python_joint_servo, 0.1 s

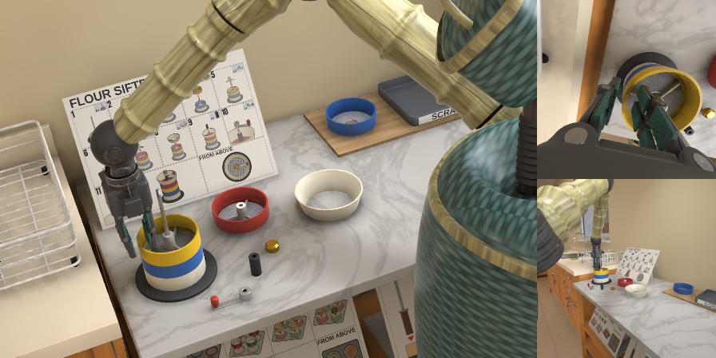R joints 127 0 29 86 -32 -49 73, 812 20 115, 0 -1 -100, -55 -83 0, 30. Torso joints 628. Camera -258 927 1208, 51 -63 -58, -82 -56 -11
arm.servo_j([2.210, 0.004, 0.499, 1.504, -0.550, -0.849, 1.281])
arm.gripper.move(0.030)
torso.move(0.628)

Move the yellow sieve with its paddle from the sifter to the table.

arm.servo_j([2.207, 0.002, 0.495, 1.509, -0.551, -0.838, 1.283])
